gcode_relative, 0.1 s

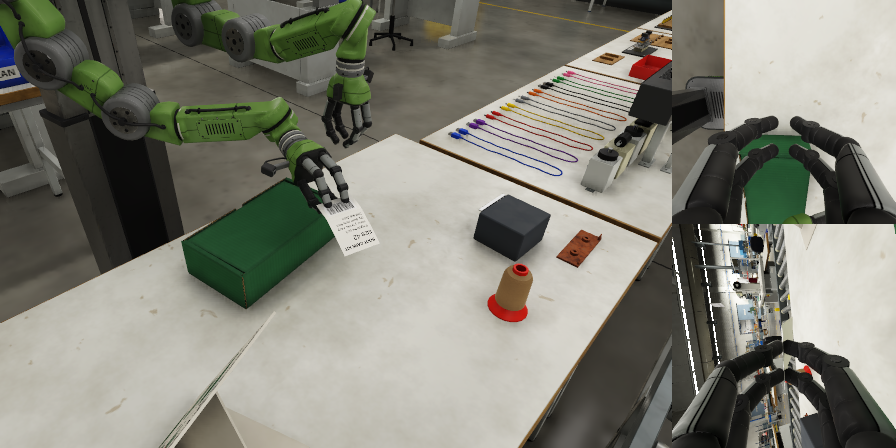R 697 -33 175, 89 -36 -28, -25 11 -96, 0, tips 19 -7 146, 18 5 146, -18 6 146, -18 -6 146. L 568 189 182, -1 -1 -100, 100 0 -1, 12, tips 18 14 147, 18 -14 147, -18 -14 147, -18 14 147. Base. Camera 1114 -626 663, -46 66 -60, 81 59 3

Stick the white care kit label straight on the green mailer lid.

T1 G91 G1 X-0.1 Y0.7 Z0.1
T2 G91 G1 X-0.1 Y0.7 Z-0.1 A0.0 B0.0 C0.0 S12.5
M100 (base) -0.4 -1.7 -0.1
